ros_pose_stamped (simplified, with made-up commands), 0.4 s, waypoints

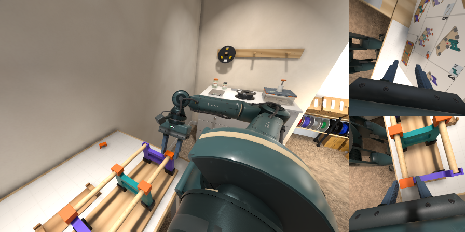R 251 -346 124, -1 42 -91, 100 1 -1, 45. L 319 301 227, 0 0 -100, 97 26 0, 45. Base. Head -60 29. Camera 75 -78 465, 44 -75 -49, -86 -50 0
right_pose: {position: {x: 0.2511, y: -0.3465, z: 0.1241}, orientation: {x: -0.688, y: -0.693, z: -0.148, w: 0.155}}
right_gripper: {position: 0.0449}
left_pose: {position: {x: 0.3190, y: 0.3005, z: 0.2268}, orientation: {x: 0.608, y: 0.794, z: 0.001, w: 0.000}}
left_gripper: {position: 0.0449}
base: {forward: 0.0000, left: 0.0000, turn_left: 0.000}
head: {pan: -1.044, tilt: 0.509}

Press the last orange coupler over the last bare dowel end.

right_pose: {position: {x: 0.2697, y: -0.3444, z: 0.1498}, orientation: {x: -0.728, y: -0.655, z: -0.138, w: 0.150}}
left_pose: {position: {x: 0.3191, y: 0.3005, z: 0.2267}, orientation: {x: 0.608, y: 0.794, z: 0.001, w: 0.000}}
base: {forward: -0.0001, left: 0.0001, turn_left: 0.000}
head: {pan: -1.042, tilt: 0.509}
